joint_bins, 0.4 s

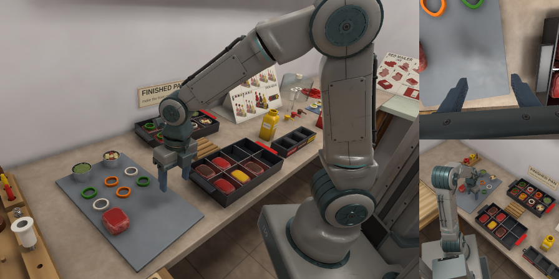R joints 11 16 -14 121 5 45 26, 434 -160 104, -1 0 -100, -81 -59 1, 66. Torso joints 504. Base. Camera 473 369 578, -19 -83 -53, -98 15 12

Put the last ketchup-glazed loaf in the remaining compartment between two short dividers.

111 157 136 82 131 143 152 153 128 128 128 128
